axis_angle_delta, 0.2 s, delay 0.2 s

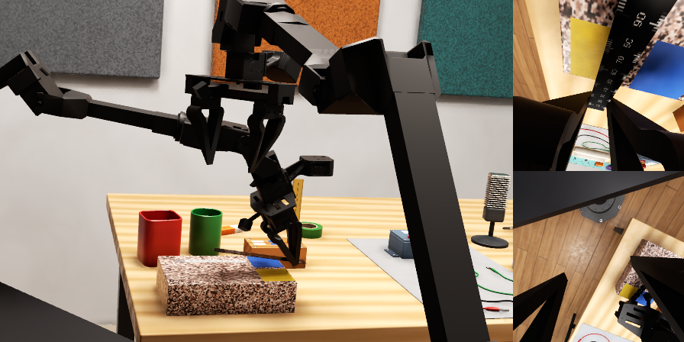R 289 -44 266, -4 -3 -100, 1 100 -3, 66. L 509 -11 79, 32 -32 -89, 66 75 -3, 17. Camera -459 -618 451, 80 57 -21, 59 -80 8

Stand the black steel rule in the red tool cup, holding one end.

right position: 0.0 0.0 0.0; rotation: 0.85 -0.11 -0.52 0.1
left position: 0.4 7.7 3.9; rotation: -0.66 0.22 -0.72 17.7; gripper: 0.7
